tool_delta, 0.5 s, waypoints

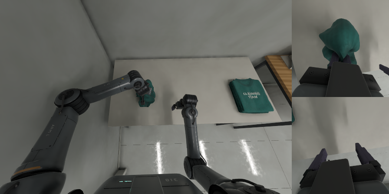R 272 778 201, 0 100 0, 100 0 3, 94. L 1 688 321, 11 92 37, 96 0 -28, 15. Base. Camera 914, 0 93 36, 100 0 0

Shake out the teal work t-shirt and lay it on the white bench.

R500500500 L554487395499517505493
